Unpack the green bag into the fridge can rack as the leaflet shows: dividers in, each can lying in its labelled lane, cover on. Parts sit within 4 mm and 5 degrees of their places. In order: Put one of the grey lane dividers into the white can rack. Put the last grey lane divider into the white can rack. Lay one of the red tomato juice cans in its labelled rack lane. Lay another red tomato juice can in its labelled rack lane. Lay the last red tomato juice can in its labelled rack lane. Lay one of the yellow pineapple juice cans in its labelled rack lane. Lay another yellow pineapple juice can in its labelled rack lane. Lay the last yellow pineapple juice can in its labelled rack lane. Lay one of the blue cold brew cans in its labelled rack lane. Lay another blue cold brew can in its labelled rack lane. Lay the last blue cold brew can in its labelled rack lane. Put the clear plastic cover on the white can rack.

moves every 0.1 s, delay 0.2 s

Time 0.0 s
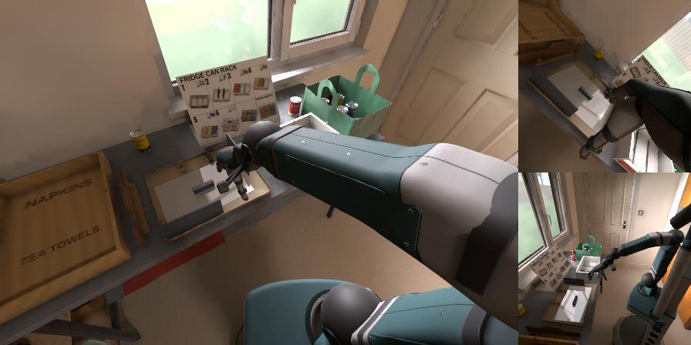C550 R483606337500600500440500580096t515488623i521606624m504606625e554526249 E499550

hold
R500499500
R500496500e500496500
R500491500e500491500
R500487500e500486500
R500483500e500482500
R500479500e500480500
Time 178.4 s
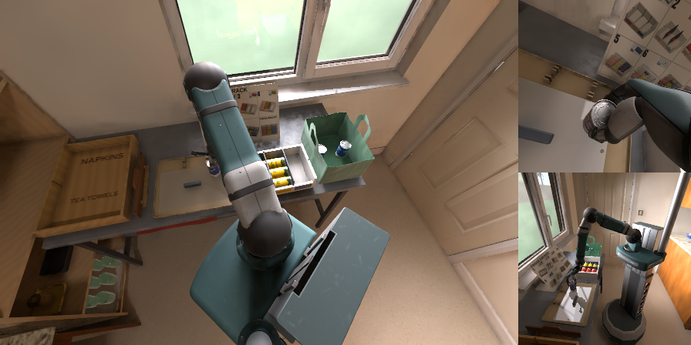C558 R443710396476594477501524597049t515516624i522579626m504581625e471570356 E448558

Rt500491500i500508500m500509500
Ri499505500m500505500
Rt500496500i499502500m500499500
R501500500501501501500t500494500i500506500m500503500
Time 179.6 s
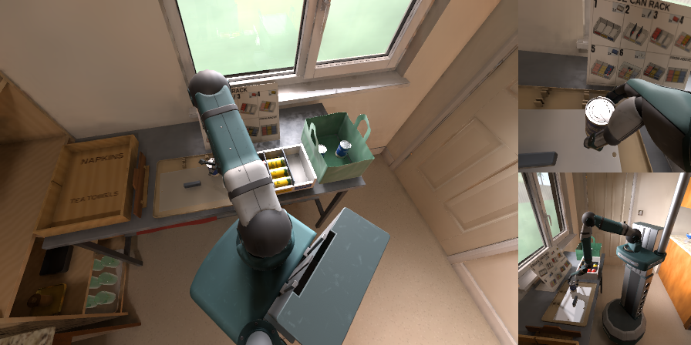C558 R444711396447584506522507597076t515501625i521592626m504592625e470577359 E448558

R502510497512511523500t500503500m500499500
R501512497512510523500t500513500i500492500m500496500
R501511498510507521500t500509500i500491500m500489500
R500509498508505517500t500510500i500489500m500488500
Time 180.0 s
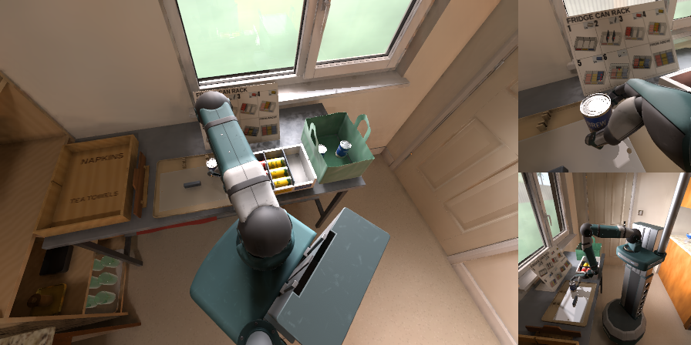C558 R444714395426560530538500592067t515506625i521588626m504587625e469595364 E448558

R500505499505503510500i500493500m500492500
Rt501514498i500492499m500498499
Rt502529493i499484497m500494498
R500501500500500500500t503539488i499477495m500490497
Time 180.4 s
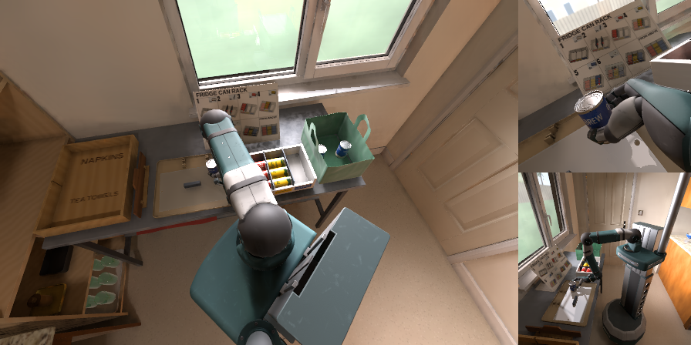C558 R444716395418541540544500590050t516514625i521579626m504579626e468611364 E448558

R500499501t502537489
R501491501t502539487i499473493m500485496
R503481500499500498500
R512471498498500491500
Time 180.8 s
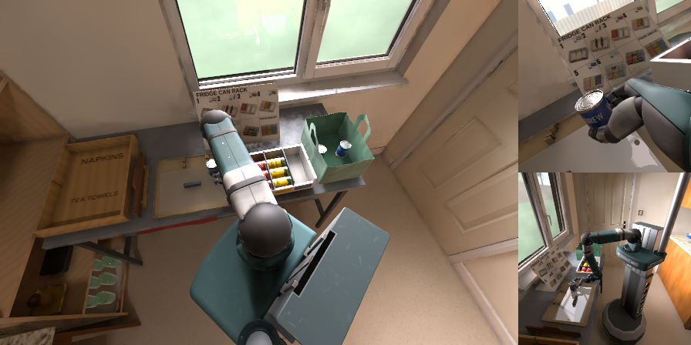C558 R444716395418541540544500590047t515517624i521579626m504579625e468611364 E448558

R523465498496500483500
R532462498494499478500t504537488
R537462497493497475500t504536489i500475494m501486497
R540464496492496474500
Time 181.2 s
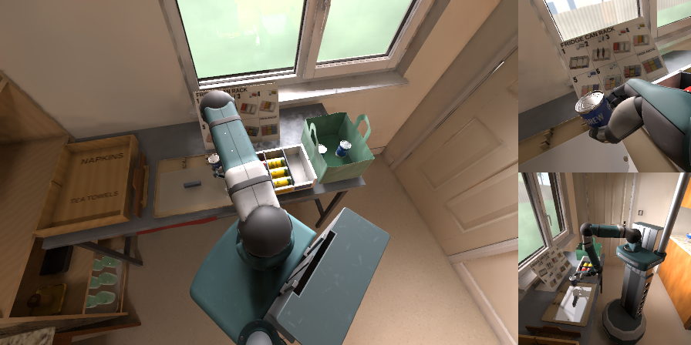C558 R452704394426556538543496590047t514517624i521579626m503579625e472595365 E448558

R542467496491495474500t504534490i500476495m501487497
R545471497490494474500t504533490i499477495
R547475497489492475500t503532491i499478495
R548480497489491476500t503532491
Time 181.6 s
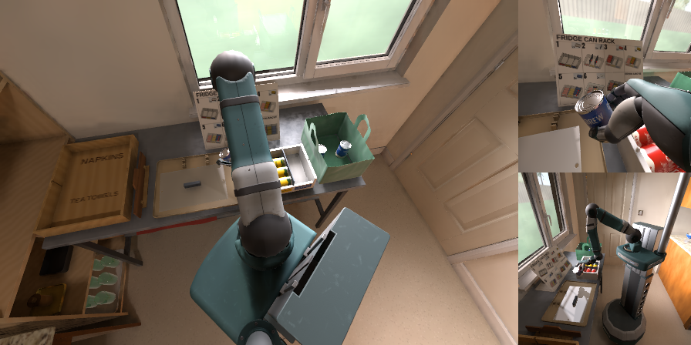C558 R470690393451583526535492593047t515517624i522579626m504579625e485566359 E448558

R550484497490491478500
R552488498490490479500m500488497
R553490499489489481500
R553491500489489482500
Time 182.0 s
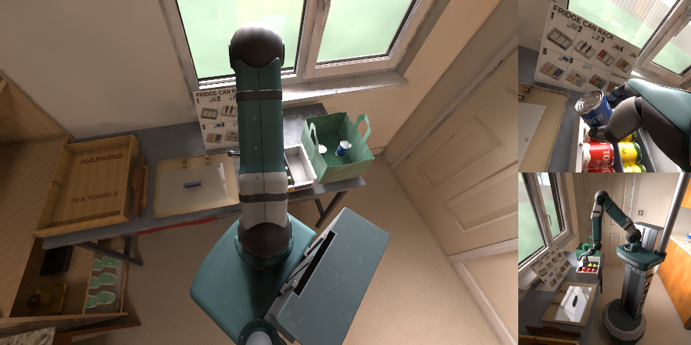C558 R491683391480598508521496598047t515517624i521579626m504579625e499548348 E448558

R554493499489488484500
R554496499488487485500
R555499499488486486500
R555504498488485487500
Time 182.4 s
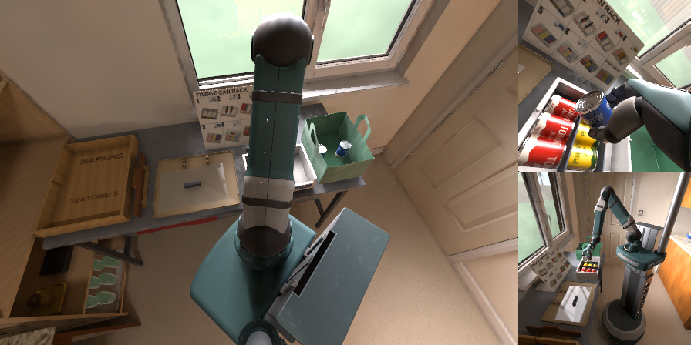C558 R514681390505599491505509600047t515517624i521579626m504579625e509541341 E448558

R554510497488483488500
R551516496489482489500
R546520496490483491500
R532522497493488494500
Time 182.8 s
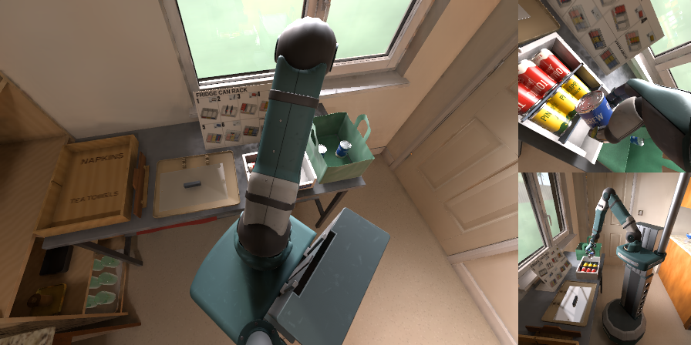C558 R536683389527594478485527595047t515517624i521579626m504579625e519543341 E448558

R517521498496493497500
R507513499
hold
hold
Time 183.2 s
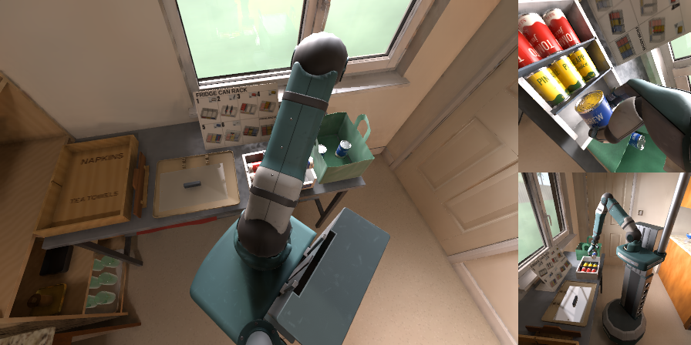C558 R548692388537589474473537589047t515517624i521579626m504579625e527551346 E448558

hold
R500504500503501499500
R500508499506502498500
R500510499
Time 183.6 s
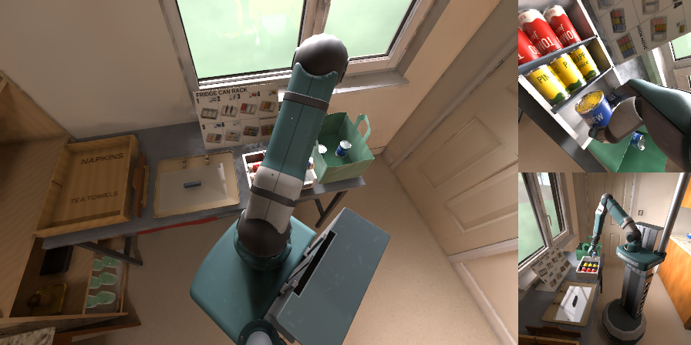C558 R548693388537589475473536589047t515517624i521579626m504579625e528552347 E448558

R500510499
R502509501
R504508501
R502509500501501499500
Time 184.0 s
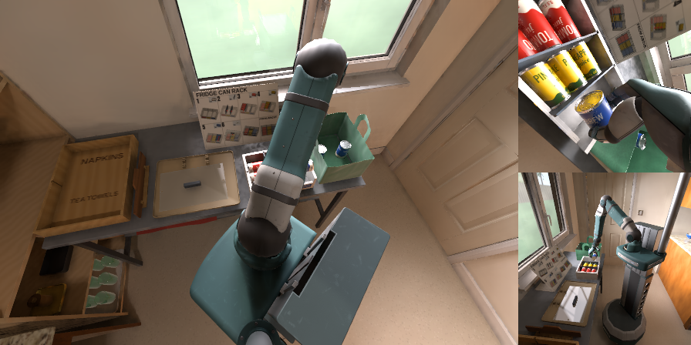C558 R549697388538590479475532591047t515517624i521579626m504579625e529555349 E448558

R500510499503501499500
R499508500
hold
hold
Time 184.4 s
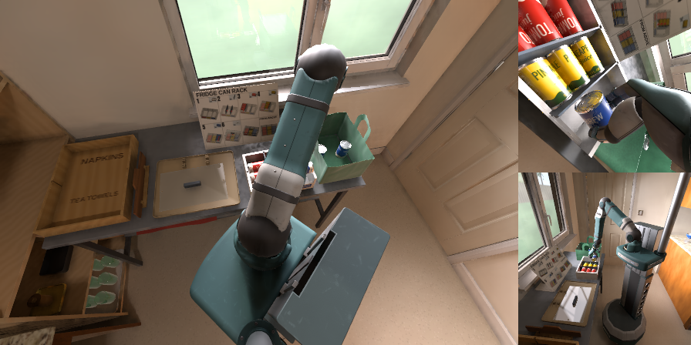C558 R549701388539590480476530592047t515517624i522579626m504579625e531559351 E448558

hold
R499508499506500498500
R498517497511500496500
R498522497512501495500
R498524497510500496500
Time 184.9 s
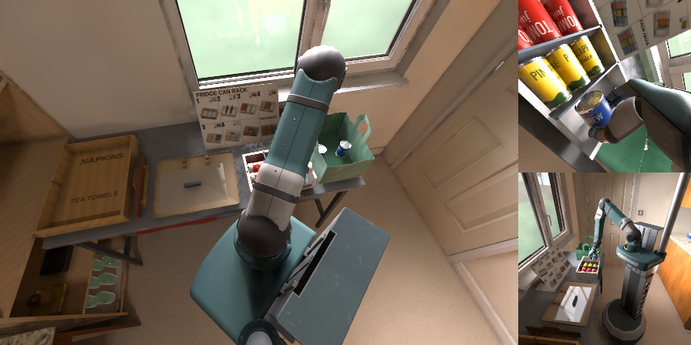C558 R549703388540590484476527593047t516517625i522579626m504579625e531561353 E448558

R498524498506500498500
R499521499t502525494i499483497m500491498
R500513500t501509499i500494500m500497500
R499504499t500499500i500501500m500501500
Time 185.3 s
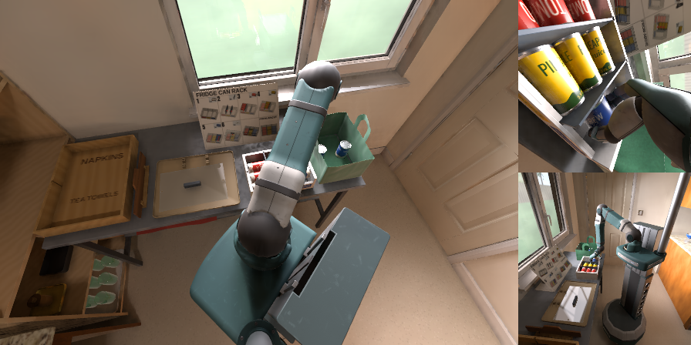C558 R548713388544590496478515596047t516517625i521579626m504579625e533572359 E448558

Rt500497500i500503500m500503500
R499499500t500496500i500505500m500505500
Rt499490500i500508500m500509500
Rt499493500i500505500m500505500
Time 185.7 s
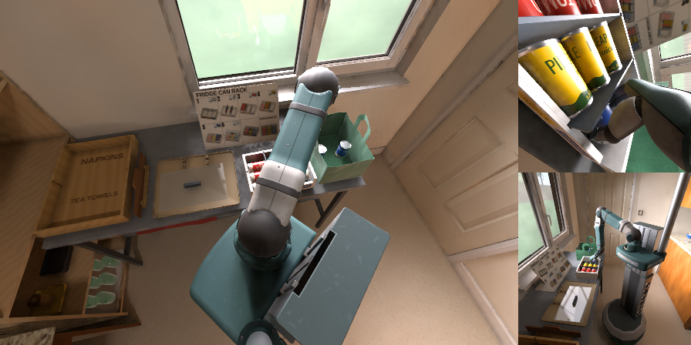C558 R548717388544590496478515596052t516514625i521581626m504581626e534575360 E448558

R501500500t499497500i500501500m500501500
R501498499m500498500
R500491499i500498500m500498500
R500481500
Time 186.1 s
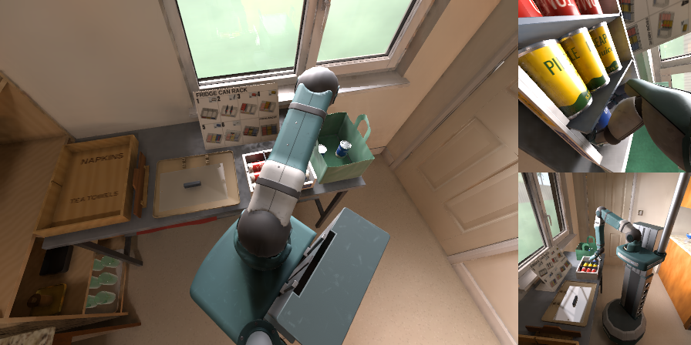C558 R548716388544589496478515596063t516509625i521587626m504587626e534575360 E448558

R500468500
R501457499t500495500i500504500m500504500
R505453492502503499500t500496500
R510454485505506499500
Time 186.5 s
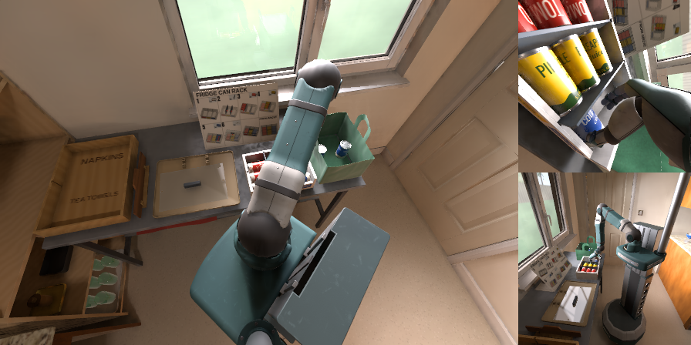C558 R548708388544589496478515596062t515508625i521585626m504585626e532568356 E448558

R518458477508510499500
R526462473511514498500
R535465477511516499500
R542469485509517501500
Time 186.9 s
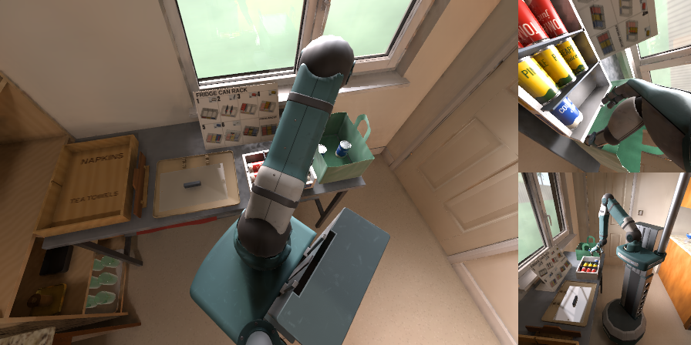C558 R552689382545589499486508599070t515505625i521589626m504589626e531550344 E448558

R547476500506517503500
R550484515503514505500
R549491527501512506500
R545497534501510507500
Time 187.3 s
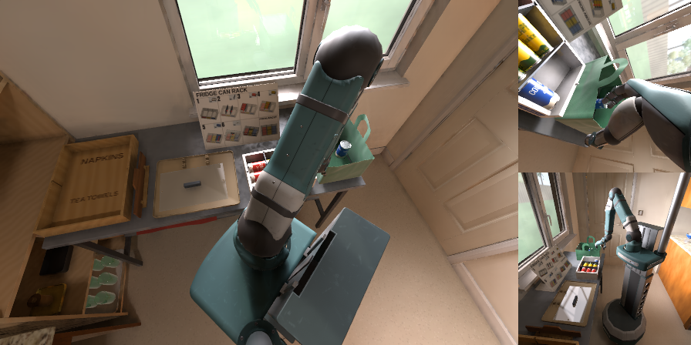C558 R568676377544590500511495599070t515505625i521589626m504589626e535542332 E448558

R541500538501508506500
R539503540500506506500
R537504541500506506500
R535507541500506506500
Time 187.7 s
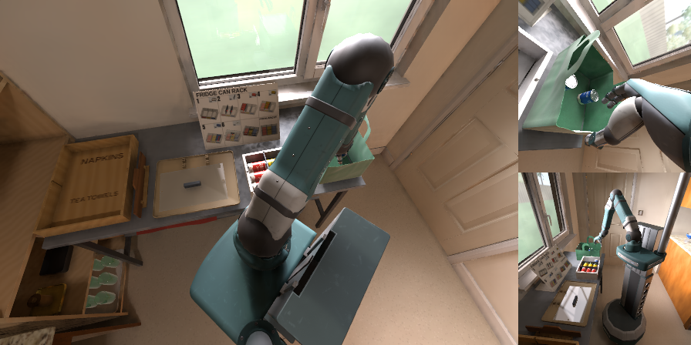C558 R587674391534594495526495596070t515505625i521589626m504589626e540546333 E448558

R529517536500505505500
R521529529500503504500
R512539520
R505543516
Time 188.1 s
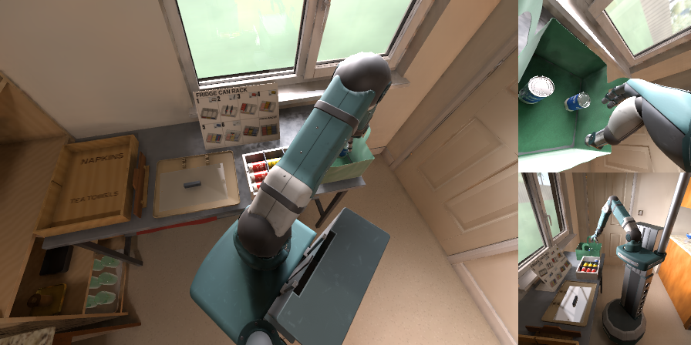C558 R602678408524597492535499594070t515505625i521589626m504589626e547558341 E448558

R504535523501498499500
R507524533501497499500
R507516533
R505511526500498500500
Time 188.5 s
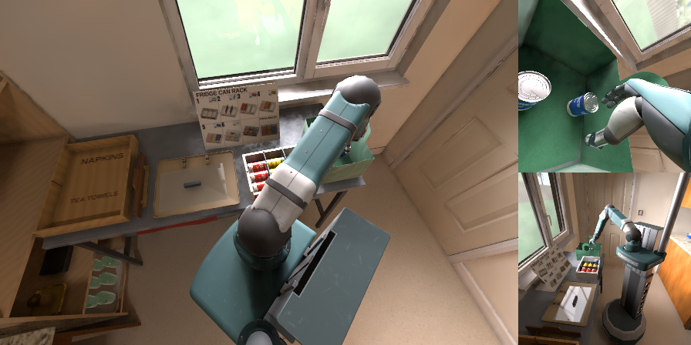C558 R606694417522597491535500594070t515505625i521589626m504589626e552574349 E448558

R502506515
hold
hold
hold
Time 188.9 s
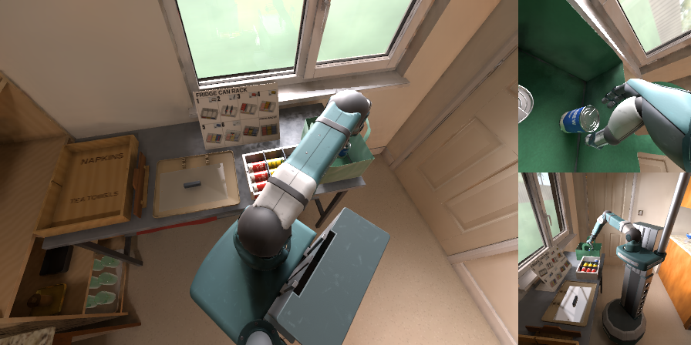C558 R608699428522597491532501595070t515505625i521589626m504589626e553585353 E448558

hold
R500506501t500499500i500502500
R500513500t500505500i500498500m500498500
R499519500t500503500i500497500m500497500
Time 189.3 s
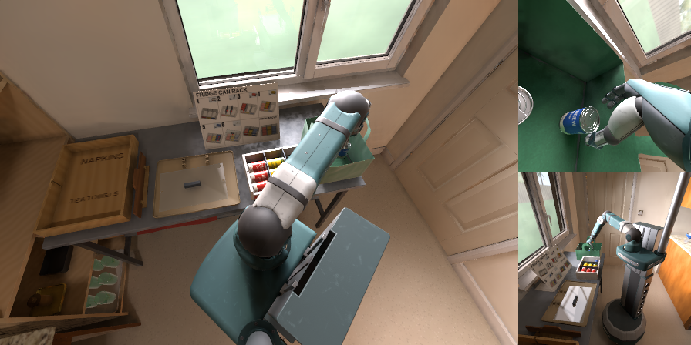C558 R608699428523597492532500595070t515505625i521589626m504589626e553585353 E448558

R500520500t500509500i499495500m500496500
R500519500t500502500i500498500m500496500
R500516499t500510500i500490500m500488500
R499509500t500510500i500490500m500488500
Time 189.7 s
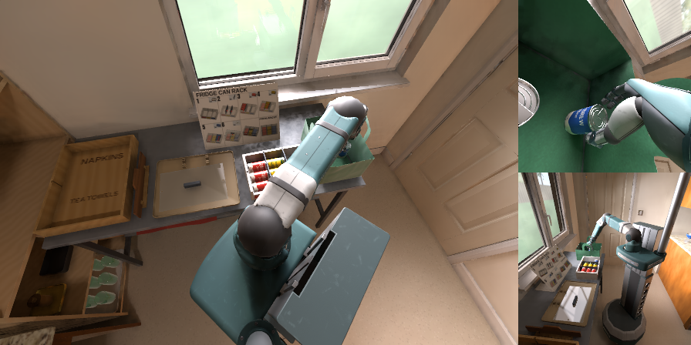C558 R608706428523597492532500595063t515508625i521587626m504587626e554591354 E448558

Ri500489500m500493500
Rt500501499i500498499m500498499
Rt501516497i500490498m501493498
Rt502531492i499481496m501489497
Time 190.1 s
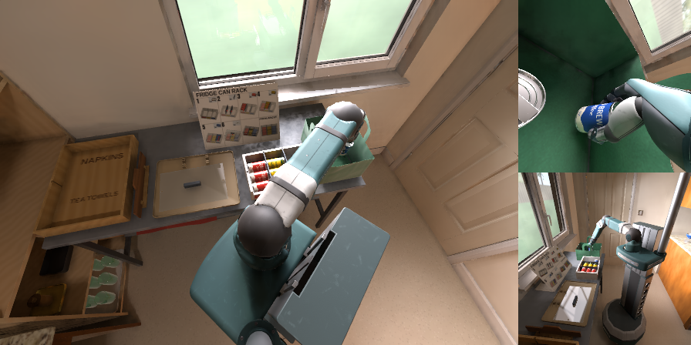C558 R608710428523597492532500595049t515514625i521578626m504578626e554595355 E448558

Rt503539488i499476494m501486496
R500498500
R500498500t503539487i499474493m500483495
Rt503538488
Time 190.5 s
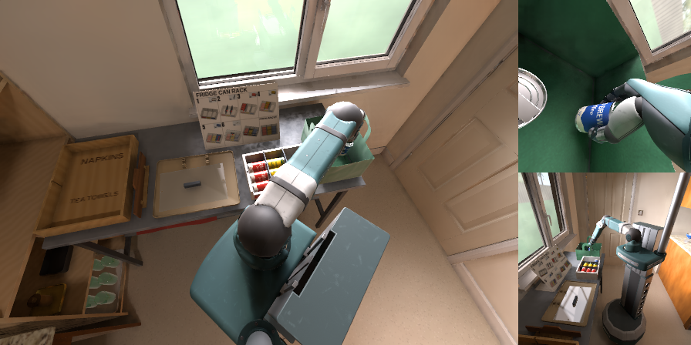C558 R608711428523597492532500595046t516516624i522577625m504577625e554595355 E448558

hold
Rt503536489i498476494m501484496
Rt502533491i499478495m501486496
R500493500t502529493i499480496m501487497
R500483500t501528493i499481496
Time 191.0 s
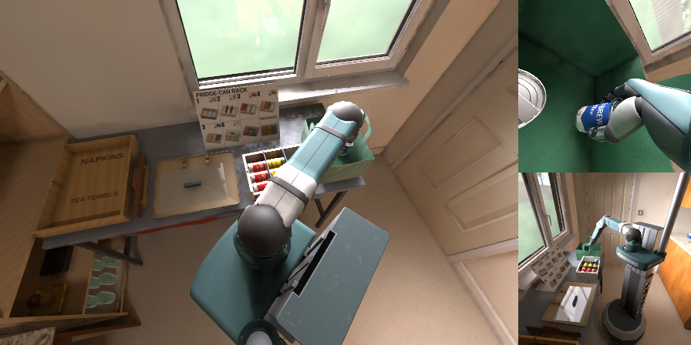C558 R608710428523597492532500595046t516516624i522577625m503577625e554595355 E448558

R500469500t501527494m501488497
R500454500t501527494i499482497
R500445499
R500442499t501528493i499482496
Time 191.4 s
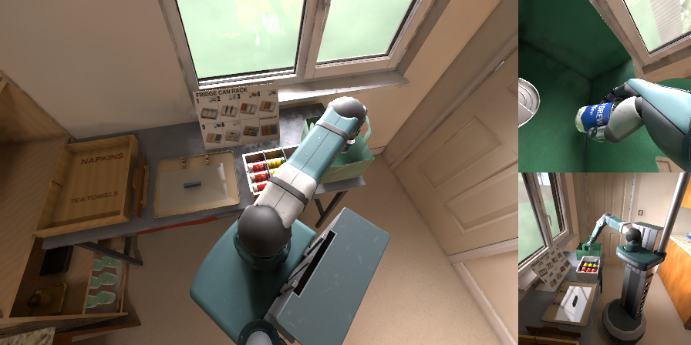C558 R608704428523597492532500595046t516516625i521577625m504577626e553589354 E448558

R500442500
R500442500t502530493i499481496m500487497
R498442500500500500500t502532491i499480495m500487496
R496443499500499500500t502533491
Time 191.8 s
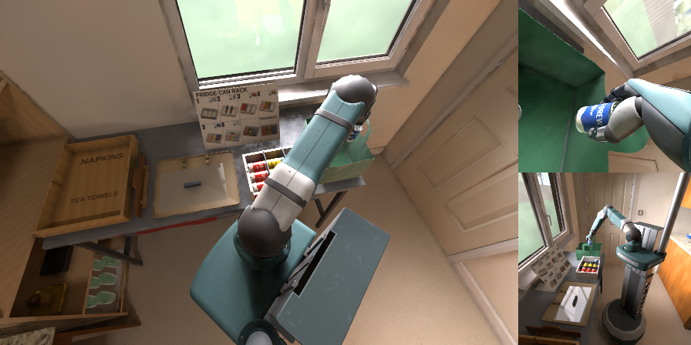C558 R608680428523597492532500595046t515516624i522577625m504577626e550572349 E448558

R485448497500498499500m501487496
R469458494501495498500
R456467492501493498500
R449474492501492498500
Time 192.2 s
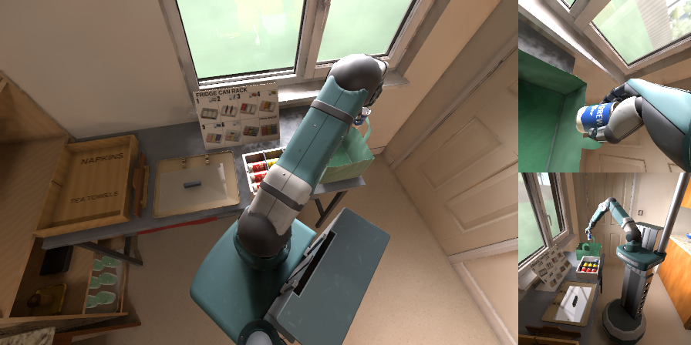C558 R605656428524597493531499595046t515516624i522576625m504577626e544557342 E448558

R446479492501491498500t502531492
R445483492501491498500
R444488491500490499500
R442493491499489499500
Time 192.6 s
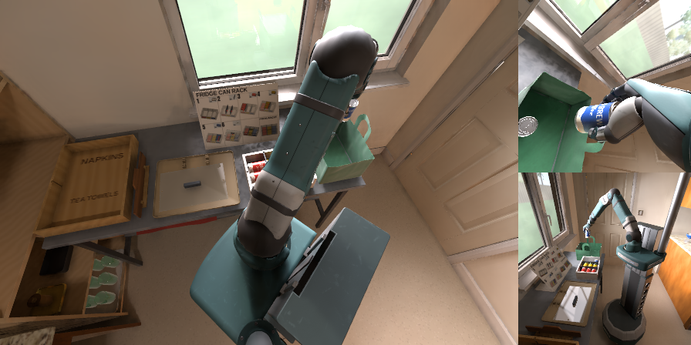C558 R585644424528596498519496598046t515516625i522576625m504577626e532542334 E448558

R441499492499488499500i499481496
R442505493499488499500
R442511493498488499500
R443515492498488499500
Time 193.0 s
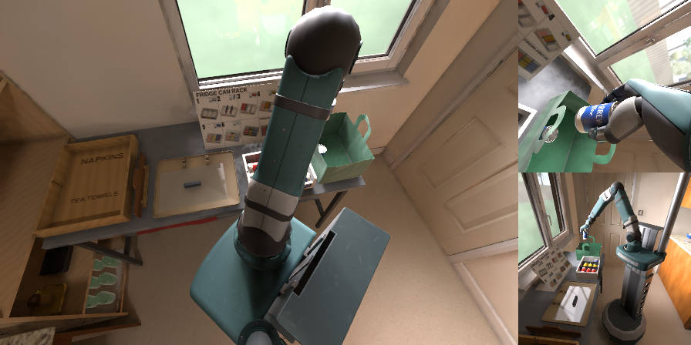C558 R561641420531595503504495600046t515515625i522576625m504576625e521534327 E448558

R444519492498488499500
R444522493499487499500
R445524493499487499500
R446526492498487499500
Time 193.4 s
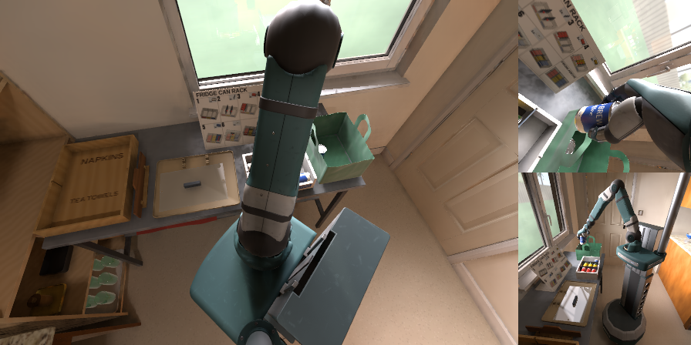C558 R538647416532595507486498599046t515515625i522576625m504576625e514532326 E448558

R447528491498488499500
R448529491499488500500t502530493i499482496m501488497
R448530491499488500500
R449530491499488500500
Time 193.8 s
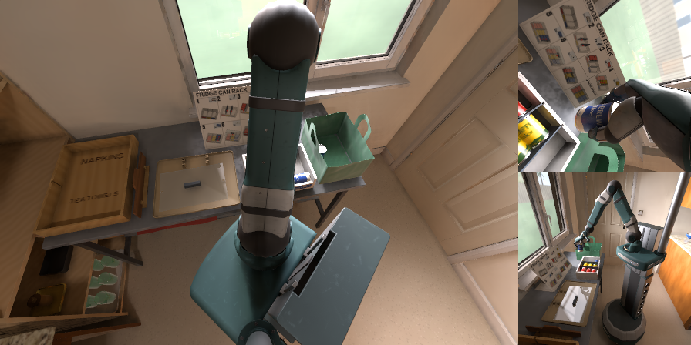C558 R516657412532594511467500595046t515515625i522576625m504577625e508534330 E448558

R449530490499488500500
R449530489499488500500
R449531488499488500500
R449531488499488501500
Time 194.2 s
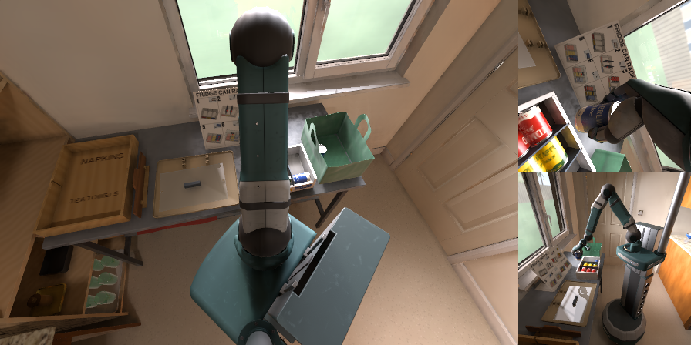C558 R496670408531594515451502587046t515515625i522576625m504577626e500540338 E448558

R450531489499489501500
R450531488499489501500
R450531487499489501500
R450531488500489501500
